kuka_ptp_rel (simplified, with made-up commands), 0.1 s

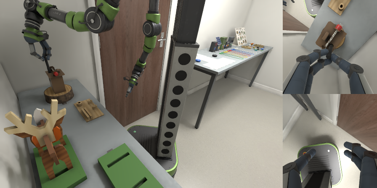R joints 40 -9 35 55 -59 4, 230 -201 651, 32 5 -95, -7 -99 -7, 70, tips 0 -44 145, 12 43 146, -12 43 146. L joints -12 29 72 -35 -100 -101, 629 153 1046, -8 -8 -99, 26 96 -10, 0, tips 0 9 145, 12 -12 147, -12 -1 143. Torso joints 816. Base. Camera 49 871 1312, 5 -85 -52, -99 -9 5

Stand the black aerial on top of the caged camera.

R: GRIP(70.4)
L: PTP_REL {A1 -0.15, A2 -1.01, A3 1.54, A4 0.79, A5 3.12, A6 -5.74}
L: GRIP(0.1)
